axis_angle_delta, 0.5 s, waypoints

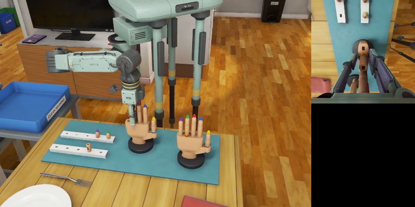R 357 411 956, 0 0 -100, -63 -77 0, 33. Base. Camera 683 1257 1622, -37 -74 -55, -88 47 -3

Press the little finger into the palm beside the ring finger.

position: 0.6 0.0 5.7; rotation: 0.49 -0.45 -0.74 0.3; gripper: 2.7
base: 0.0 0.0 0.0
